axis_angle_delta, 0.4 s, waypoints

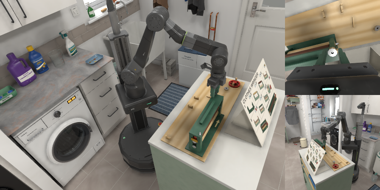R 470 373 189, 0 0 -100, -42 91 0, 38. Base. Camera 1128 -175 937, -74 15 -66, 33 93 -15

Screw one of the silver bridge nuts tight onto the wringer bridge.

position: 0.0 0.0 0.0; rotation: 0.16 -0.10 -0.98 0.3; gripper: 0.0
